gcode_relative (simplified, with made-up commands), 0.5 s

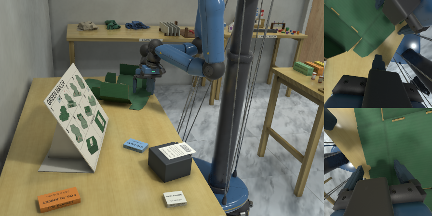R 362 -9 30, 0 21 -98, 100 -1 -1, 90. L 313 100 91, 10 -4 -99, -84 -54 -6, 0. Base. Camera 56 1596 671, 11 -91 -41, -99 -15 6

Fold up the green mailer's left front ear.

T1 G91 G1 X-0.7 Y0.0 Z-0.1
T2 G91 G1 X-1.3 Y17.0 Z-38.0 A2.7 B3.8 C-30.1 S0.1
